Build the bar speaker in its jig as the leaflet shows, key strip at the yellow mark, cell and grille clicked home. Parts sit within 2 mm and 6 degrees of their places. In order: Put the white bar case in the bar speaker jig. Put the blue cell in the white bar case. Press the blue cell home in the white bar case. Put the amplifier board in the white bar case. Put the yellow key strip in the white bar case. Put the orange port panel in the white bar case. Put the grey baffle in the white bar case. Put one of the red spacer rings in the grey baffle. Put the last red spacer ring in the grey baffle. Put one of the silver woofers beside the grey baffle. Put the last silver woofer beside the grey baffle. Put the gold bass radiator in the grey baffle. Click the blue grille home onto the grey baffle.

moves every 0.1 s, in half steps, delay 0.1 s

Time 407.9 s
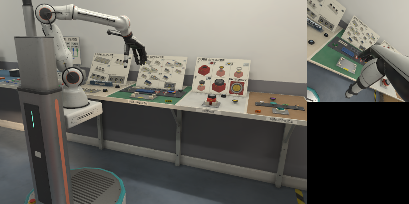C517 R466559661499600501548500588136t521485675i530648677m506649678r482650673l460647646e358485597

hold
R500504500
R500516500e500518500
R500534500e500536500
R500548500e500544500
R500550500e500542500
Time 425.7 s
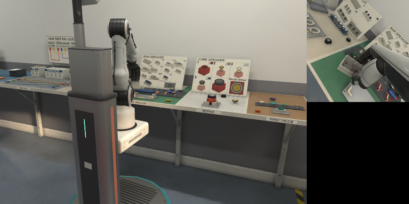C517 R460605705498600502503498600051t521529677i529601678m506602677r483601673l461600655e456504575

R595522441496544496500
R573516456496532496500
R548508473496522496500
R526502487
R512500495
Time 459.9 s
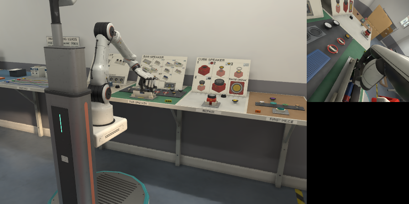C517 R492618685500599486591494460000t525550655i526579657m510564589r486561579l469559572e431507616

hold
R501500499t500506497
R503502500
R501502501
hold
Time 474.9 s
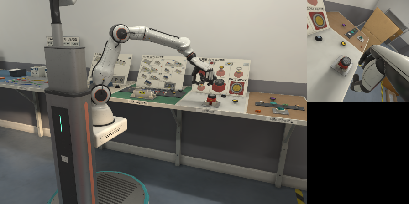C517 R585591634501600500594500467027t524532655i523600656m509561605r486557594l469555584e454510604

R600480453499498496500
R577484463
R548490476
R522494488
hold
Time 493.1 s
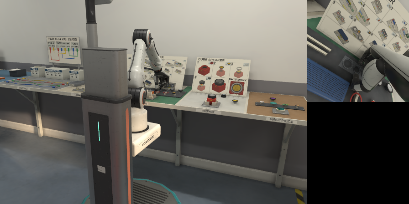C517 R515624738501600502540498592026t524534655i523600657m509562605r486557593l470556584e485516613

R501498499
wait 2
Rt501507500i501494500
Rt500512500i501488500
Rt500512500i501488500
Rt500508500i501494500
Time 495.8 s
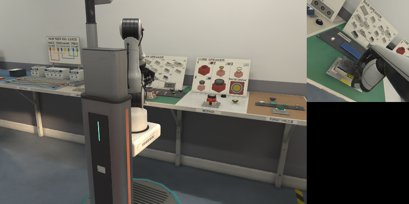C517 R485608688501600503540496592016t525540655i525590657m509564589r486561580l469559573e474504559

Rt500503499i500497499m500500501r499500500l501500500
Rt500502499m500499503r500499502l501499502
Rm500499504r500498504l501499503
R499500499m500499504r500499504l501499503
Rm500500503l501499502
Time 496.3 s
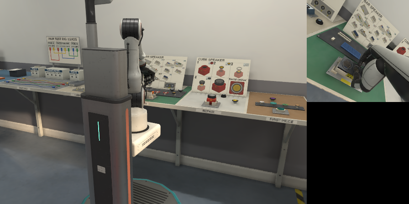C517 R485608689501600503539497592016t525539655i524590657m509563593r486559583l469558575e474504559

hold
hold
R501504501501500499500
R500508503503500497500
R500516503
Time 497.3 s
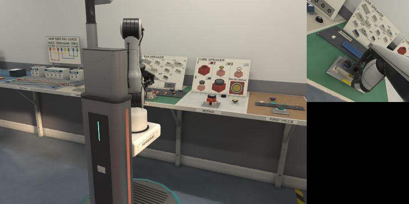C517 R485613689503600505539495592016t525539655i525590657m509563595r486559584l469557577e474504562

Rm500500501r500500501
R500498497
Rt500502500i500498499
Rt500501500i500499500
Rt500499500i500501500
Rt500498500
Rt500497500i500502500
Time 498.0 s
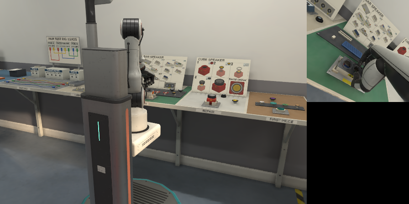C517 R485613689503600505539495592016t525539655i524591657m509562596r486559586l470557577e474504562

Rt499495500i499506500m500499502r500499502l500499502
Rt499493501i499510499m500499505r500498504
Rt499495500m500499507r500498505l500499502
Rt500498500m500500506r500499504l501500502
Ri500501500r500500503l501500502
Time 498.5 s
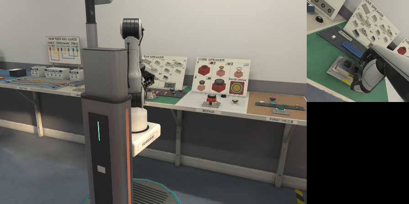C517 R485613689503600505539494592028t524532655i523601656m509561602r486557590l469556580e474504562

R503498500m500501502r500500503l501500502
R504490502l500500503
R508480506500504500500
R526472520499516501500l500500502
R546472536499528501500
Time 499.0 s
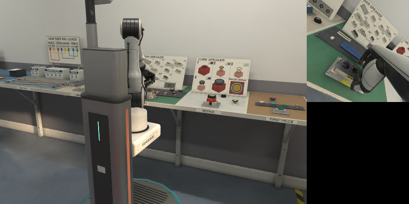C517 R486610690503600505542495591029t524532655i523601656m509562605r486557594l469556584e474504561

R566482556499540501500
R577494565499546501500
R580510565499546501500
R571522558500542500500
R550526541500530497500
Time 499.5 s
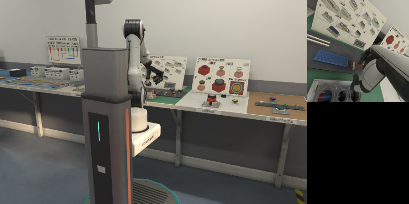C517 R504608706501600501573499569028t524532655i523601656m509562605r486557594l469556584e475504580

R529522523502518496500
R512512508
R504504502501502499500
hold
hold
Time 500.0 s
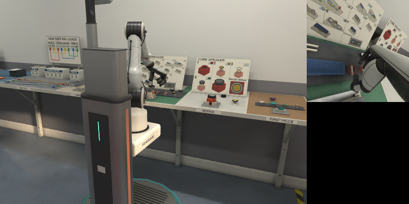C517 R510612710501600501580498560028t524532655i523601656m509562605r486557594l469556584e477507592

R501510501501500499500
R503524506
R504538510
R504544510
R503534506501500499500
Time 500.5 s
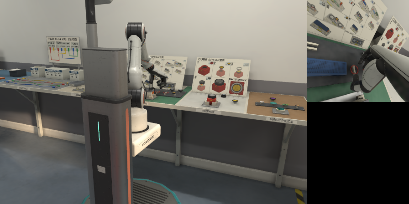C517 R511619712502600501580497560028t524532655i523601656m509562605r486557594l469556584e477508595

R501518499
R500504497
hold
hold
Rt500508500i500494500
Rt500514500i501489500
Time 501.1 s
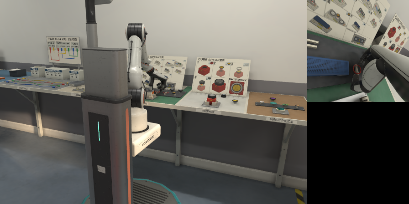C517 R511623713503600502580497560028t524532655i523601656m509562605r486557594l469556584e477509598

Ri501488500
Rt500500499i500499499m500500499
Rt500500498i500498497m500500496r500501496l501500497
Rm500499495r500500496l501501496
R501496499t500503499i500497499m500500495r500500496
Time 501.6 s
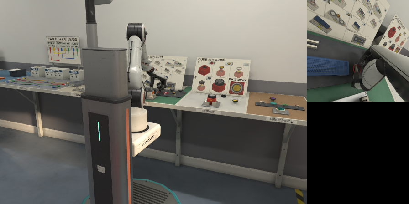C517 R511622713503600502580497559017t524540654i524594656m509562604r486557593l470556584e477509598

R500492497m500500495r500500496l501501496
R495480494m500500496r500500496
R482464489t501503499m500500496r500501496l500501497
R464448478m500501496r500501497l500501497
R442440466
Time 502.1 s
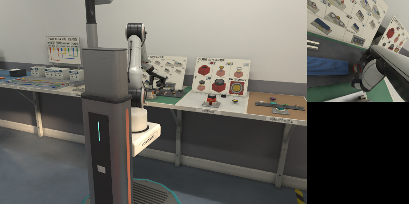C517 R509619712503600502580496559016t524540654i524594656m509562596r486557586l470557578e477508595

R422448455r499502498
R407466447
R401484444
R402494445
R418500453
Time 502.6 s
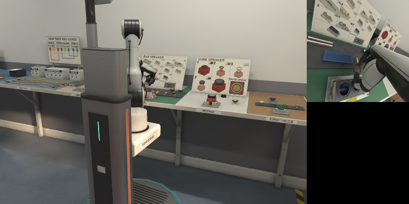C517 R491608702504600503580495559017t525540654i524594656m509563593r486559583l470558575e473504580

R442502466
R468500480
R488500492
hold
hold
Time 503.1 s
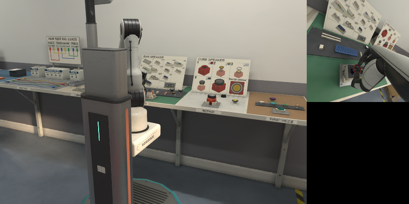C517 R474608693504600503580496559017t525540654i524594656m509563593r486559583l470558575e472504576

hold
R499502499
R499506499
R497514500
R497518500499500501500
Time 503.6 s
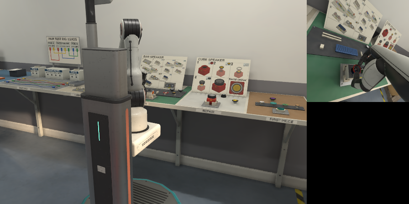C517 R474608693503600502580497560017t525540654i524594656m509563593r486559583l470558575e472504576

R499518499
R501510499
hold
R501500499
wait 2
Rt499502500i500498500
Rt500500501i500499500
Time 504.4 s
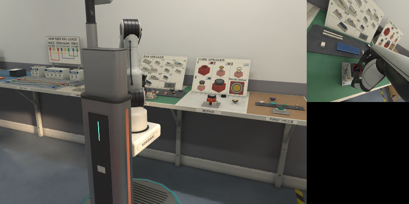C517 R473612693502600501580497560017t525540654i524594656m509563593r486559583l470558575e472504578

Rt500499500i500501500
Rt500498500i500502500
Rt500497500i500503500
Rt500496500i500504500
Rt499492502i499507500m500499505r500499503l500499502
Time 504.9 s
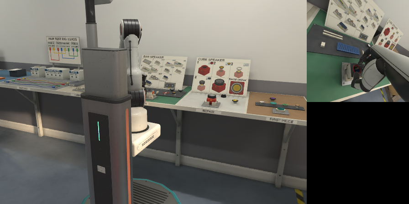C517 R473612693502600501580497560019t524539654i524595656m509563593r486559583l470558575e472504578

Rt499491502i499507501m500499508r500497505
Rt499494500i499503500m500500508r500497505l500499502
Rt500500499m500500506r500498504l500500502
R504494499i500499500m500500504r500500503l500500502
R510488499m500500503r500500503l500500502
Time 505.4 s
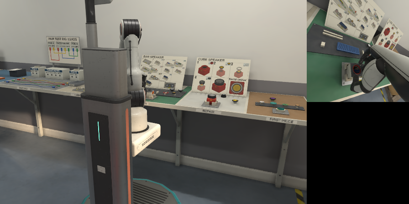C517 R473612693502600501580497560030t523530655i523602656m509562602r486556589l469557578e472504578

R531484504r500500503l501500502
R560482510r500501502l501500502
R590486516r500501502l500500502
R612490520l500500502
R622496522l500500502
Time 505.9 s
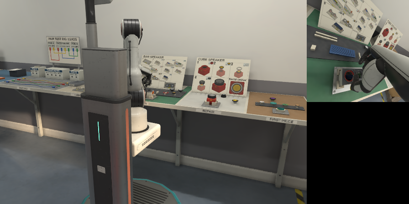C517 R482609695502600501580498560029t523532655i523601656m509562605r486556593l469557581e473504577

R625498522
R619502522l501499501
R612508520l501499501
R593512516
R562514509
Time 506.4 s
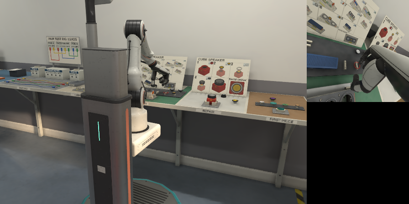C517 R514609701501600500580499560028t523532655i523601656m509562605r486557594l469556584e477505584

R532510503
hold
R501500499
hold
hold
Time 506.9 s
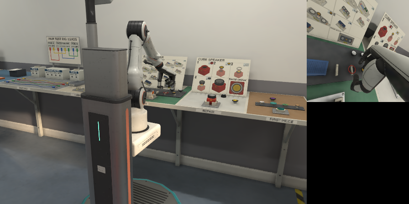C517 R526612703502600501580498560028t523532655i523601656m509562605r486557594l470556584e479506587

R501506501
R503516506
R502528509
R504534510503500500500
R504536507
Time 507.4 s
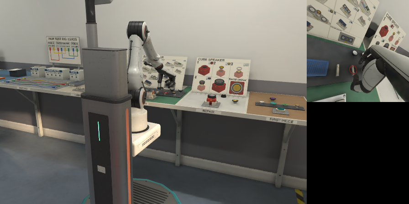C517 R526616705502600501580498560028t523532655i523601656m509562605r486557594l470556584e480506590

R503530503
R501520501
R500508500
hold
hold
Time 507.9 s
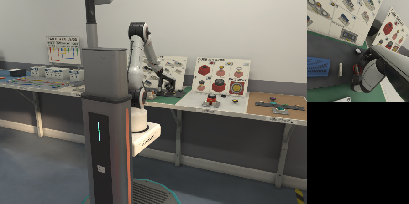C517 R527623706502600502580497560028t523532655i523601656m509562605r486557594l470556584e481508594

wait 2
Rt500505500i500497500
Rt501511500i501492500
Rt501513500i502488500
Rt500500499i500499500
Rt500499499i500499499m500500498r500501498l500500499
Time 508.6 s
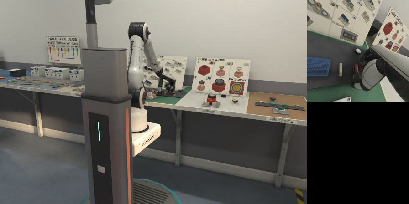C517 R527623706502600502580497560017t524541655i524595657m509562605r486557594l470556584e481508594

Rt500500499i500499498m500499495r500500496l500500496
Rt500503499i500497499r500500496l501501496
R500494497m500500495r500500496l501501496
R499488496t500503499i500497499m500500495r500500496l501501497
R490472492500496500500r500501496l500501497
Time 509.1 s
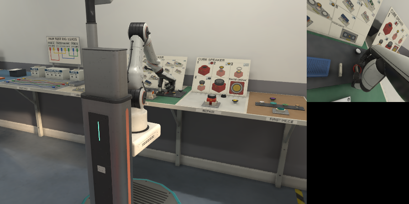C517 R527622706502600502580497560016t524540654i524594656m509561600r486557589l470557580e481508594

R478454485500490500500m500500496r500501496l500501497
R460436471500480500500m500501497
R444430456500472500500r499502498l500500498
R428446447500464500500m500501499r499502498
R414466437499460501500
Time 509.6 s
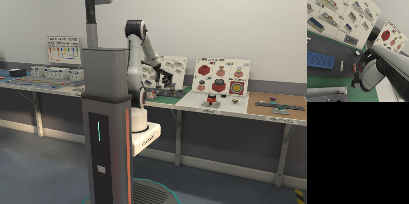C517 R521612702503600503573496568017t524540654i524594656m509562594r486558584l470558576e477504580

R413490436499458501500
R418506442499460501500
R440514457498470504500
R462514472498482504500
R484510488498492504500
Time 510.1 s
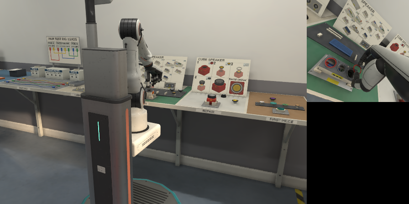C517 R498607686503600504543495590017t524540654i524594656m509563593r485559583l469558575e473504558

hold
hold
R500500497
R500500497499500501500
R499502499
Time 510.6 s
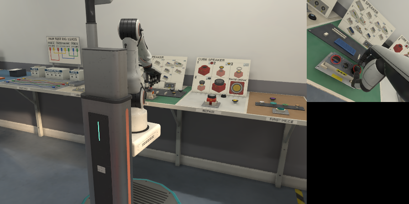C517 R496608685501600503540496592017t524540654i524594656m509563593r485559583l469558575e472504556

R499506499
R497514497
R497518497499498499500
R499514499
R500508500
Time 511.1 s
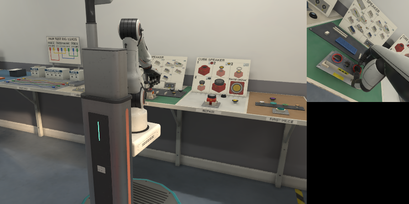C517 R495611684501600502539497592017t524540654i524594656m509563593r485559583l469558575e473504558

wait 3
Rt500501500i500498500
Rt500499500i500499500
Ri500501500
Rt500498500i500502500
Rt500497500i500504500
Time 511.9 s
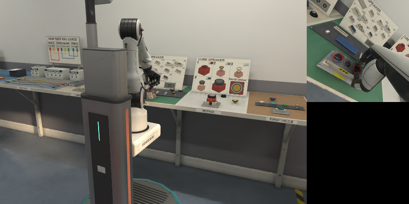C517 R495612684501600502539497592018t524540654i524594656m509563593r485559583l469558575e473504558

Rt499496500i499504500
Rt499493501i499507500m500499505r500499503l500499502
Rt499495500m500499508r500500505l500500504
Rt500497500i500502500m500500508r500500505l500499505
Rm500500506r500501505l500500504
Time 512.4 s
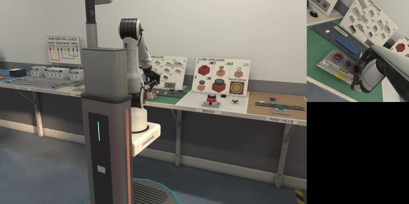C517 R495612684501600502539497592028t523533654i523601656m509562598r486559585l469557577e473504558

R503496500m500500504r500500503
R505490503r500500503l501500502
R521484514m500500502l501500502
R541482530500502500500i500500501r500499502
R560486548l501499502
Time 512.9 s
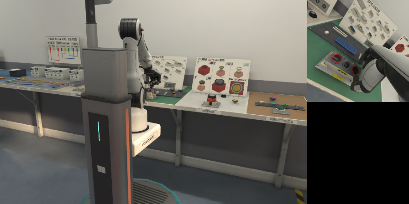C517 R497611686501600502539497592028t523532654i524601656m509562605r486559591l469557582e473504559

R576494561r500499501
R588498571r500499501
R592500573r500499501l500499501
R592500573r500499501
R592498573
